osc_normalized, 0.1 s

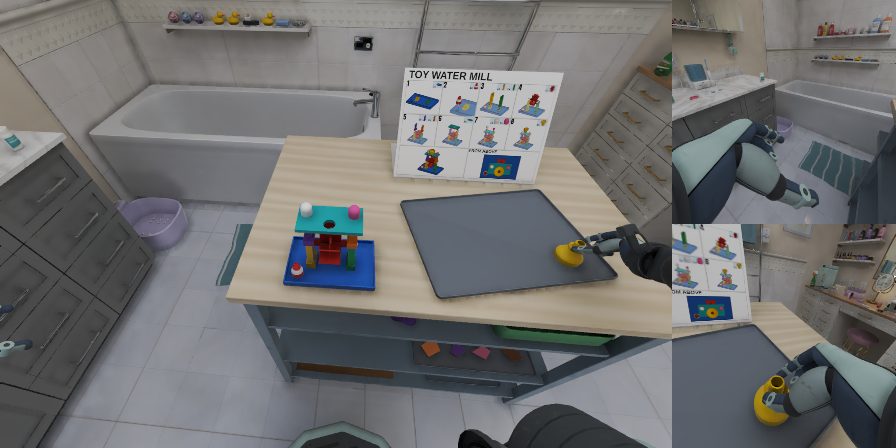R 387 -632 55, 57 28 -77, 44 -90 0, 12, tips 13 21 105, 13 56 106, 5 36 62, -9 34 55. L 379 407 152, 47 -57 -68, -77 -64 1, 50, tips 12 4 105, 12 -82 105, 5 -36 62, -9 -34 55. Base. Head -12 48. Camera 128 -17 548, 65 -14 -74, -21 -98 0

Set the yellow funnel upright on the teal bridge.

[0.000, 0.000, 0.000, 0.000, 0.000, 0.000, 1.00, -0.006, 0.008, 0.001, 0.000, -0.010, 0.000, 0.000, 0.000, 0.000, 0.000, 0.000, 0.000, 0.000, 0.000, 0.000, 0.000, 0.000, 0.000, -0.25, 0.000, 0.000, 0.000, 0.000, 0.000, 0.000, 0.000, 0.000, 0.000, 0.000, 0.000, 0.000, 0.000, 0.000, 0.000, 0.000, 0.000]
